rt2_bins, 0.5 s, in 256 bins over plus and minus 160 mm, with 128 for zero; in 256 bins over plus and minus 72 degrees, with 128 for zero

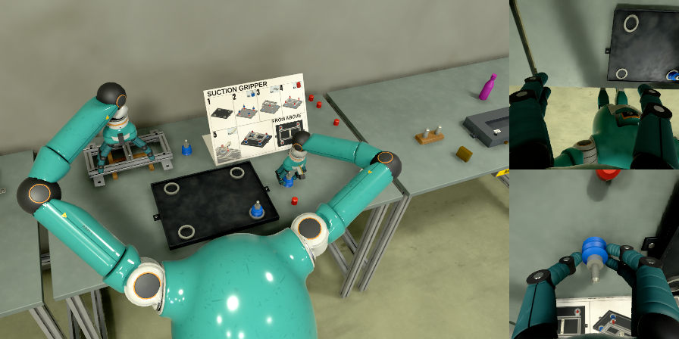R 480 -366 33, 18 1 -98, -2 100 0, 33, tips 0 -26 146, 12 25 147, -12 24 147. L 446 211 324, 0 0 -100, 0 -100 0, 126, tips 0 75 145, 12 -74 147, -12 -74 147. Base. Camera -516 216 1242, 64 -28 -72, -34 -94 6

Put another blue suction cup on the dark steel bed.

0 128 128 128 128 128 128 223 128 135 126 128 125 127 128 124 127 128 128 128 128 128 128 0 128 128 128 128 128 128 128 128 128 128 128 128
